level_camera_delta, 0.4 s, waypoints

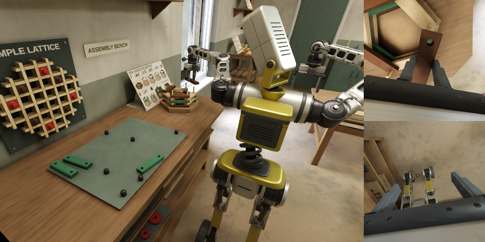R 673 337 996, 0 100 0, 88 0 -47, 110. L 84 436 1397, 0 100 0, 85 0 53, 35. Base. Camera 632, 2 49 87, 100 -3 0

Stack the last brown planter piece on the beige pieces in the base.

R500500500 L489522516500500500491 B500500500
